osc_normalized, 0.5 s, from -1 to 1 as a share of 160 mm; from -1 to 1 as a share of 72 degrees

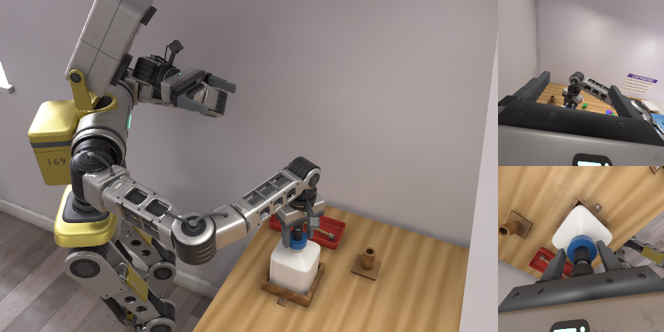R 523 -274 170, 0 0 -100, -94 -34 0, 59. L 343 -126 502, 79 -60 -7, -60 -80 3, 110. Base. Camera 305 -1057 1020, 9 79 -61, 99 -12 0

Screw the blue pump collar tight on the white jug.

[0.002, 0.004, 0.001, -0.001, 0.001, 0.817, -0.08, 0.000, 0.000, 0.000, 0.000, 0.000, 0.000, -1.00, 0.000, 0.000, 0.000]
